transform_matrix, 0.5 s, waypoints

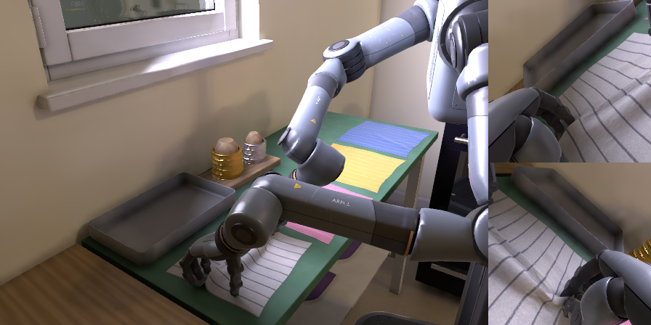R 414 211 797, 0 0 -100, 98 -22 0, 0, tips 18 51 118, 25 63 124, 6 67 124, -14 59 121. L 466 403 800, 1 -1 -100, -95 32 -1, 66, tips 16 -5 123, 27 -88 125, 6 -88 124, -16 -88 121. Base. Camera 182 950 1344, 34 -84 -43, -93 -36 -3
right matrix: 0.220 0.976 -0.002 0.414 0.976 -0.220 -0.002 0.211 -0.002 -0.001 -1.000 0.797; gripper: 0.000; thumb: 0.018 0.051 0.118; index: 0.025 0.063 0.124; middle: 0.006 0.067 0.124; ring: -0.014 0.059 0.121
left matrix: -0.322 -0.947 0.007 0.466 -0.947 0.322 -0.010 0.403 0.007 -0.010 -1.000 0.800; gripper: 0.066; thumb: 0.016 -0.005 0.123; index: 0.027 -0.088 0.125; middle: 0.006 -0.088 0.124; ring: -0.016 -0.088 0.121
base: 0.000 0.000 0.000

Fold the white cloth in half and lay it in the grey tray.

right matrix: 0.220 0.976 -0.003 0.414 0.976 -0.220 -0.002 0.211 -0.002 -0.003 -1.000 0.796; thumb: 0.022 0.071 0.106; index: 0.023 0.040 0.114; middle: 0.006 0.056 0.120; ring: -0.014 0.060 0.121
left matrix: -0.322 -0.947 0.007 0.466 -0.947 0.322 -0.010 0.404 0.007 -0.010 -1.000 0.792; index: 0.027 -0.088 0.124; ring: -0.017 -0.088 0.121
